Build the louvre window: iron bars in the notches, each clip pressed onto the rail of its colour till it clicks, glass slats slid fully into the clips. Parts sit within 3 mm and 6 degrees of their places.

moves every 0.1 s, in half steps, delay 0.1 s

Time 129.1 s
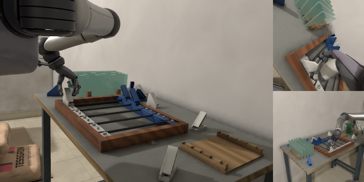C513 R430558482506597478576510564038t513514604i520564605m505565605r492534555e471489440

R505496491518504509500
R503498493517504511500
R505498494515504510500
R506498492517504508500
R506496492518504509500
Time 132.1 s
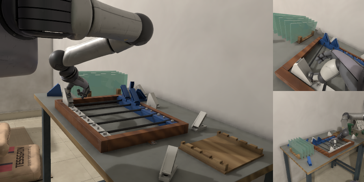C513 R439559480472589537582502557040t514513603i520564605m505565605r492534555e496492426

R497516510
R499502507t497503502
R502488501e500496500
R503480497
R502476494t500504500
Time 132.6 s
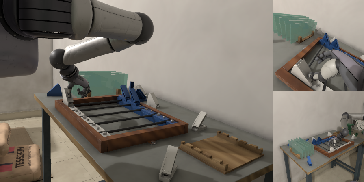C513 R439558481473589536582502557039t511513605i520564605m505565605r492534555e496491426

R503480493t501500499
Rt501498499
hold
hold
hold
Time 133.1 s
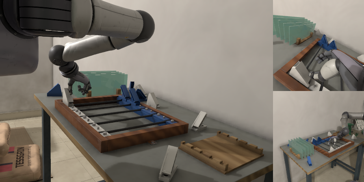C513 R440555480475590536583500556038t512514604i520564605m505565605r492534555e497490426

Rt501500500
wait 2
R493510505
R491522508
R488534511
R491540511
R490540510
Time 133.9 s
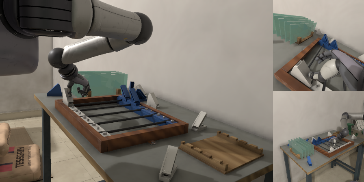C513 R439558481475590537583500556038t512514604i520564605m505565605r492534555e495492427

R489550514
R489552517
R497506513498500499500t498497502i500501500
R499504514498500499500t497496503
Rt496495503
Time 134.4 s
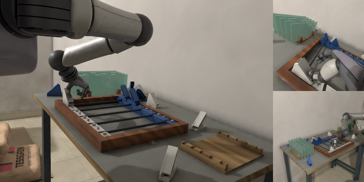C513 R439559481472589537582503557037t513515603i520565605m505565605r492534555e496492426

hold
hold
Rt502498501
R495512503t502497500
R495510503t503497500
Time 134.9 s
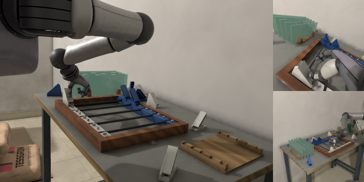C513 R439558481472589537582502558038t511514605i520565605m505565605r492534555e496491426

R497508503
R497504503t503497500
hold
R497502500t503497500
R497500500
R498498499t503498500
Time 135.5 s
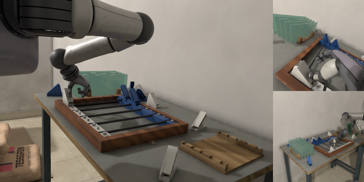C513 R439558481472589537582502557040t512513605i520565605m505565605r492534555e496491426

R498490496500502497500t503498500
R499484494499504494500t503499500
R499482494t500501500
R499486494498502496500t498502500
hold
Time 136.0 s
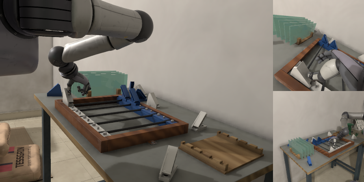C513 R439556480475590537583500556041t514512605i520565605m505565605r492534555e496490427

R500496497
hold
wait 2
R485502493
R470504489
R462506490
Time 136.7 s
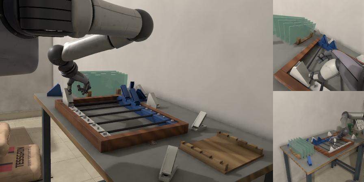C513 R439555480476590536583500556040t513513605i520565605m505565605r492534555e495489427

R461506497498498499500
R468508508
R475510516497500497500
R482508516497500497500
R486506514497500497500
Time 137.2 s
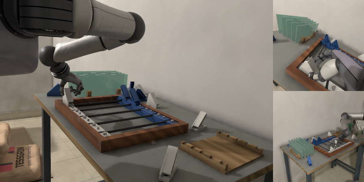C513 R432557480476591535583500556040t513513605i520565605m505565605r492534555e490491431

hold
hold
hold
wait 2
Rt500509500i500492500m500491500
Rt500512500i500488500m500488500
